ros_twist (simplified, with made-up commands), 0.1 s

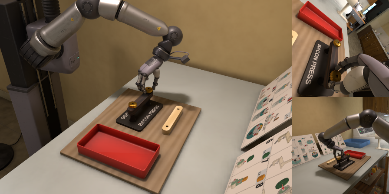R 501 -150 93, 0 0 -100, -69 -72 0, 28, tips 13 19 105, 20 60 106, 5 59 106, -8 34 55. Base. Camera 682 -906 559, -21 81 -54, 97 26 3

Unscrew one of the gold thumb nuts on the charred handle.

twist: {linear: {x: 0.000, y: 0.000, z: 0.000}, angular: {x: 0.00, y: 0.00, z: 0.08}}
gripper: {position: 0.020}
thumb: {thumb_x: 0.000, thumb_y: 0.000, thumb_z: 0.000}
index: {index_x: 0.000, index_y: 0.000, index_z: 0.000}
middle: {middle_x: 0.000, middle_y: 0.000, middle_z: 0.000}
ring: {ring_x: 0.000, ring_y: 0.000, ring_z: 0.000}
cmd_vel: {linear: {x: 0.000, y: 0.000}, angular: {z: 0.00}}
